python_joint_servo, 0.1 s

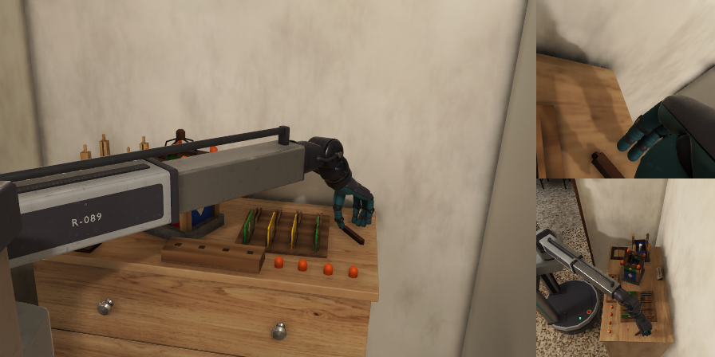R joints 50 89 293 -7 -53 10, 611 -685 983, 0 0 -100, 52 -85 0, 32, tips 15 24 122, 21 72 123, 4 71 123, -13 72 119, -28 73 108. Torso joints 693. Base. Camera -541 -407 1492, 94 -6 -33, -5 -100 3
arm.servo_j([0.881, 1.558, 0.293, -0.116, -0.921, 0.182])
arm.gripper.move(0.032)
arm.move_thumb(0.015, 0.024, 0.122)
arm.move_index(0.021, 0.072, 0.123)
arm.move_middle(0.004, 0.071, 0.123)
arm.move_ring(-0.013, 0.072, 0.119)
arm.move_little(-0.028, 0.073, 0.108)
torso.move(0.693)
base.move(0.000, 0.000, 0.000)

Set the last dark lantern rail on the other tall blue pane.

arm.servo_j([0.881, 1.540, 0.294, -0.117, -0.902, 0.184])
arm.gripper.move(0.024)
arm.move_thumb(0.015, 0.030, 0.122)
arm.move_index(0.021, 0.068, 0.123)
arm.move_middle(0.004, 0.065, 0.123)
arm.move_ring(-0.013, 0.068, 0.119)
arm.move_little(-0.028, 0.068, 0.108)
